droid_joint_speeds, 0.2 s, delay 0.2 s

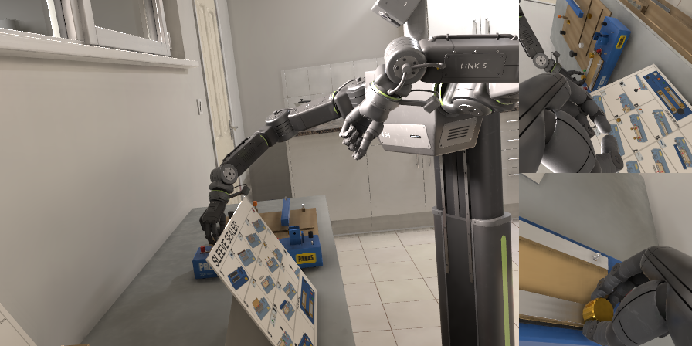R joints 68 58 -92 77 100 -33 -28, 571 -325 85, -1 -2 -100, 80 60 -1, 17, tips 13 24 105, 21 53 105, 5 54 105, -8 34 50, -18 33 46. L joints 123 76 -111 113 122 -64 -92, 470 269 368, 57 -2 -82, 34 92 21, 0, tips 15 -31 91, 16 -48 92, 6 -37 62, -8 -34 56, -18 -33 50. Torso joints 793. Base. Camera 1010 1031 535, -40 -90 -18, -90 42 -13

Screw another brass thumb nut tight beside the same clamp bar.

[-0.27, -0.09, 0.37, 0.39, -1.71, -1.05, 2.73, 0.98, 0.000, 0.000, 0.000, 0.000, 0.000, 0.000, 0.000, 0.000, 0.000, 0.000, 0.005, -0.005, 0.000, 0.000, 0.000, 0.00, 0.01, 0.00, 0.01, 0.00, 0.00, 0.00, 1.00, 0.000, 0.000, 0.000, 0.000, 0.000, 0.000, 0.000, 0.000, 0.000, 0.000, 0.000, 0.000, 0.000, 0.000, 0.000, 0.000, 0.000, 0.000, 0.00]
